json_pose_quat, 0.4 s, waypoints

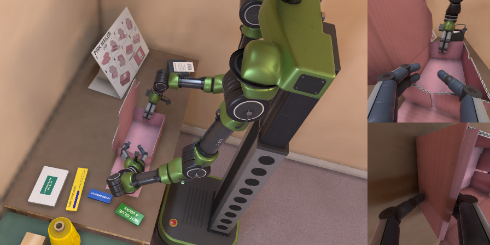R 422 -146 39, 17 52 -84, -10 85 51, 17, tips 0 -15 142, 12 20 146, -12 18 146. L 423 79 88, 31 -93 -22, -94 -27 -19, 33, tips 0 26 146, 12 -25 147, -12 -24 147. Base. Camera 213 877 1372, 1 -62 -79, -97 -20 14
{"right": {"position": [0.422, -0.146, 0.039], "rotation": [0.098, -0.025, 0.958, 0.268], "gripper": 0.017, "thumb": [0.000, -0.015, 0.142], "index": [0.012, 0.020, 0.146], "middle": [-0.012, 0.018, 0.146]}, "left": {"position": [0.423, 0.079, 0.088], "rotation": [0.313, 0.584, -0.517, 0.542], "gripper": 0.033, "thumb": [0.000, 0.026, 0.146], "index": [0.012, -0.025, 0.147], "middle": [-0.012, -0.024, 0.147]}, "base": [0.000, 0.000, 0.000]}

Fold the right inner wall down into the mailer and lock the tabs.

{"right": {"position": [0.422, -0.151, 0.034], "rotation": [0.097, -0.025, 0.959, 0.266], "gripper": 0.000, "thumb": [0.000, -0.011, 0.141], "index": [0.012, 0.004, 0.142], "middle": [-0.012, 0.006, 0.142]}, "left": {"position": [0.421, 0.078, 0.086], "rotation": [0.311, 0.581, -0.518, 0.545], "gripper": 0.035, "thumb": [0.000, 0.027, 0.146], "middle": [-0.012, -0.025, 0.147]}, "base": [0.000, 0.000, -0.001]}
